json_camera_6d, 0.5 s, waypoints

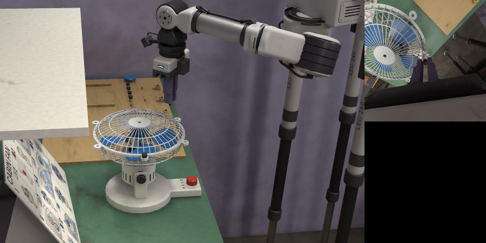R -31 -63 1580, -4 88 47, 46 -41 79, 12. Base. Camera 930, 4 -89 -46
{"arm": {"position": [-0.031, -0.063, 1.580], "rotation": [-0.888, -0.249, 0.386, 0.457, -0.406, 0.791], "gripper": 0.012}, "base": [0.000, 0.000, 0.000]}

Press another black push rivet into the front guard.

{"arm": {"position": [0.005, -0.002, 1.483], "rotation": [-0.933, -0.200, 0.299, 0.358, -0.431, 0.828], "gripper": 0.000}, "base": [0.000, 0.000, 0.000]}
